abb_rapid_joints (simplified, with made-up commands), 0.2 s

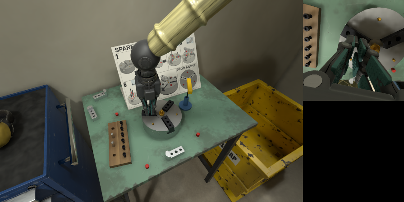R joints 133 26 33 116 -62 -47 -100, 663 -138 124, 1 0 -100, -36 -93 0, 8. Torso joints 653. Camera 297 52 582, 61 -34 -71, -52 -85 -4
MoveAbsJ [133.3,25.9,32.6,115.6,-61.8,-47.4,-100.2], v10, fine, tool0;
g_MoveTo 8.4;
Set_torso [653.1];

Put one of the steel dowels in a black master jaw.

MoveAbsJ [132.9,25.7,32.3,115.6,-62.2,-46.7,-100.0], v40, fine, tool0;
g_MoveTo 0.0;
